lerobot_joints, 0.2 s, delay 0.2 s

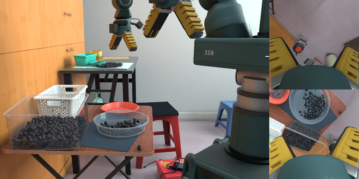R joints 37 18 -11 130 -31 20 -19, 303 -448 883, 0 0 -100, 0 100 0, 87. L joints -28 45 -8 101 -19 43 37, 525 -8 942, 0 0 -100, 0 100 0, 87. Torso joints 104. Camera 958 352 953, -65 -72 -22, -74 67 0
{"right_j1.pos": 37.1, "right_j2.pos": 17.8, "right_j3.pos": -11.0, "right_j4.pos": 130.4, "right_j5.pos": -31.1, "right_j6.pos": 19.9, "right_j7.pos": -18.9, "right_grip.pos": 100, "left_j1.pos": -28.0, "left_j2.pos": 45.5, "left_j3.pos": -7.9, "left_j4.pos": 101.1, "left_j5.pos": -19.1, "left_j6.pos": 43.0, "left_j7.pos": 37.2, "left_grip.pos": 100, "t1.pos": 104.5}

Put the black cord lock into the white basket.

{"right_j1.pos": 37.1, "right_j2.pos": 17.4, "right_j3.pos": -10.8, "right_j4.pos": 130.4, "right_j5.pos": -31.0, "right_j6.pos": 20.3, "right_j7.pos": -19.0, "right_grip.pos": 100, "left_j1.pos": -28.0, "left_j2.pos": 45.3, "left_j3.pos": -7.9, "left_j4.pos": 101.0, "left_j5.pos": -19.0, "left_j6.pos": 43.3, "left_j7.pos": 37.1, "left_grip.pos": 100, "t1.pos": 93.0}
